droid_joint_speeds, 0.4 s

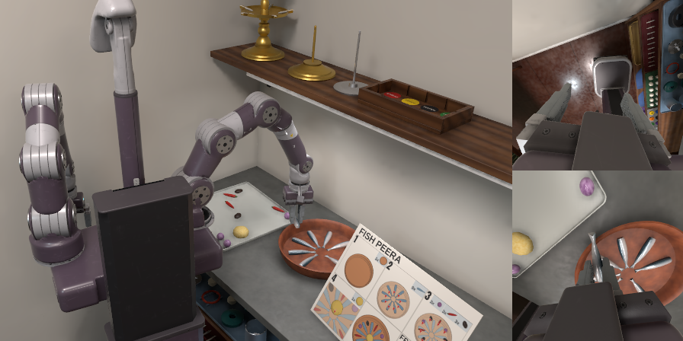R joints 83 31 27 92 1 30 -67, 112 -586 91, 1 1 -100, -30 -96 -1, 19. L joints -14 4 32 128 1 17 -2, 293 128 137, -1 0 -100, -26 -97 0, 94. Torso joints 739. Base. Camera -1173 246 1118, 78 -40 -48, -45 -89 3

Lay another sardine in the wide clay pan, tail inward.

[0.67, 0.02, 0.01, -0.03, 0.00, -0.02, -0.25, 0.81, 0.00, 0.00, 0.00, 0.00, 0.00, 0.00, 0.00, 0.00, 0.000, 0.000, 0.000, 0.000]
